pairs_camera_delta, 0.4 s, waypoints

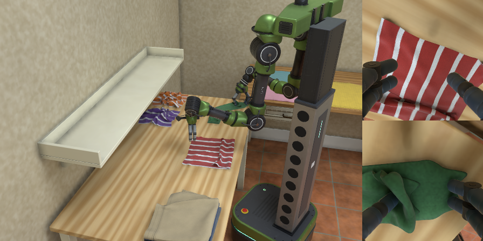R 423 -124 2465, 3 86 51, 95 -17 24, 59, tips 0 -39 145, 12 38 147, -12 38 147. L 58 80 1920, 2 86 51, -6 -50 86, 60, tips 0 39 145, 12 -38 147, -12 -38 147. Base. Camera 1182, -2 -86 -51

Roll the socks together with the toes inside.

R: position x=-2 y=+4 z=+1 rotation rx=+0.1 ry=+0.3 rz=-0.5 grip=-14 thumb thumb_x=+0 thumb_y=+9 thumb_z=-1 index index_x=+0 index_y=-7 index_z=-1 middle middle_x=+0 middle_y=-7 middle_z=-1 | L: position x=+0 y=+0 z=+0 grip=+1 thumb thumb_x=+0 thumb_y=+0 thumb_z=+0 index index_x=+0 index_y=-1 index_z=+0 middle middle_x=+0 middle_y=+0 middle_z=+1 | base forward=+0 left=+0 turn_left=+0.0
